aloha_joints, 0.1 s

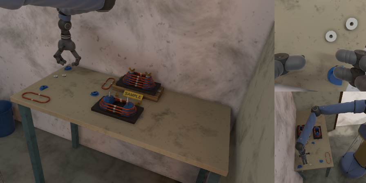R joints 81 31 -100 77 -73 -6 54, 878 -218 77, 3 0 -100, 15 99 0, 44, tips 0 -34 158, 15 33 160, -15 32 160. Torso joints 841. Base. Camera -435 -689 702, 86 0 -51, 5 -99 9
[1.409, 0.543, -1.742, 1.339, -1.269, -0.105, 0.942, 0.29, 0.000, -0.034, 0.158, 0.015, 0.033, 0.160, -0.015, 0.032, 0.160, 0.841, 0.000, 0.000, 0.000]

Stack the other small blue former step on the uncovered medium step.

[1.399, 0.433, -1.753, 1.154, -1.242, -0.076, 0.875, 0.29, 0.000, -0.035, 0.158, 0.015, 0.033, 0.160, -0.015, 0.033, 0.160, 0.841, 0.000, 0.000, 0.000]
